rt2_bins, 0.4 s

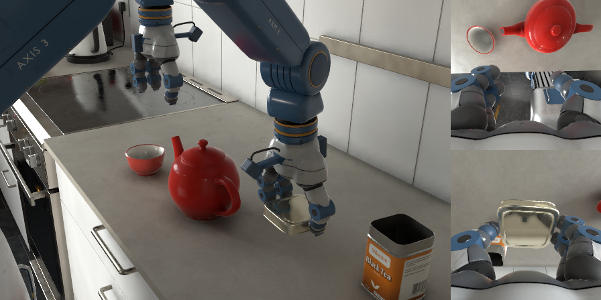R 554 -136 141, 9 0 -100, 4 100 1, 75, tips 0 -48 116, 15 50 117, -15 50 117. L 494 206 248, 0 0 -100, 3 -100 0, 69, tips 0 47 116, 15 -45 117, -15 -45 117. Camera 107 -660 528, 48 78 -40, 85 -52 0

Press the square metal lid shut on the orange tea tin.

0 185 82 139 130 128 122 120 128 128 128 128 128 128 128 128 128 128 128 128 128 128 128 101 128 128 128 128 128 128 128 128 128
